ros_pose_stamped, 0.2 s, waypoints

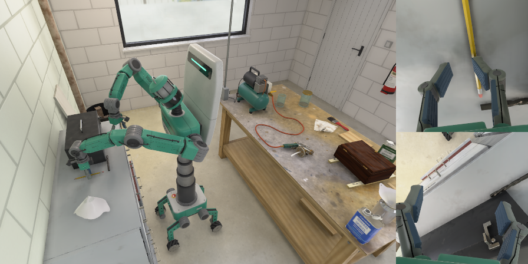R 412 -135 313, 0 0 -100, 77 64 0, 96. L 648 43 178, -1 0 -100, -5 -100 0, 31. Base. Camera 429 1159 1236, -33 -72 -61, -91 41 1
right_pose: {position: {x: 0.4125, y: -0.1350, z: 0.3135}, orientation: {x: -0.424, y: -0.906, z: 0.002, w: 0.001}}
right_gripper: {position: 0.0960}
left_pose: {position: {x: 0.6476, y: 0.0430, z: 0.1777}, orientation: {x: 1.000, y: -0.024, z: -0.003, w: 0.000}}
left_gripper: {position: 0.0315}
base: {forward: 0.0000, left: 0.0000, turn_left: 0.000}

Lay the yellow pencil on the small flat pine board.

right_pose: {position: {x: 0.4122, y: -0.1350, z: 0.3138}, orientation: {x: -0.424, y: -0.906, z: 0.001, w: 0.001}}
left_pose: {position: {x: 0.6534, y: 0.0276, z: 0.1770}, orientation: {x: 1.000, y: -0.025, z: -0.001, w: 0.001}}
base: {forward: 0.0001, left: 0.0000, turn_left: 0.000}
